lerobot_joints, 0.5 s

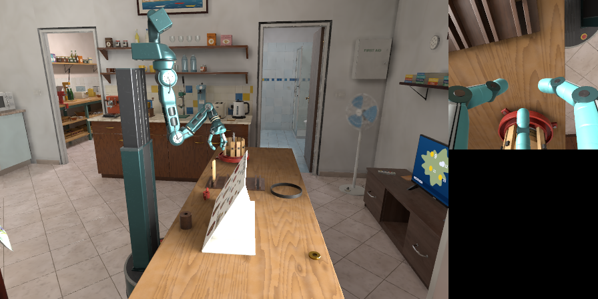R joints -30 0 133 -40 -110 -126, 363 88 175, 7 6 -100, -72 70 -1, 48, tips 0 -32 152, 28 16 152, -28 16 152. Torso joints 798. Base. Camera 530 -1554 635, -8 96 -28, 100 8 0
{"j1.pos": -29.6, "j2.pos": 0.0, "j3.pos": 133.2, "j4.pos": -39.9, "j5.pos": -109.8, "j6.pos": -126.1, "grip.pos": 33, "thumb_x.pos": 0.0, "thumb_y.pos": -32.5, "thumb_z.pos": 152.0, "index_x.pos": 28.2, "index_y.pos": 16.3, "index_z.pos": 152.1, "middle_x.pos": -27.7, "middle_y.pos": 16.0, "middle_z.pos": 152.3, "t1.pos": 797.8, "forward.pos": 0.0, "left.pos": 0.0, "turn_left.pos": 0.0}

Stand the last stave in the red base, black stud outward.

{"j1.pos": -11.6, "j2.pos": -2.8, "j3.pos": 130.6, "j4.pos": -49.2, "j5.pos": -105.9, "j6.pos": -132.7, "grip.pos": 32, "thumb_x.pos": 0.0, "thumb_y.pos": -32.5, "thumb_z.pos": 152.0, "index_x.pos": 28.3, "index_y.pos": 15.7, "index_z.pos": 151.8, "middle_x.pos": -27.6, "middle_y.pos": 15.9, "middle_z.pos": 152.1, "t1.pos": 797.8, "forward.pos": 0.0, "left.pos": 0.0, "turn_left.pos": 0.0}
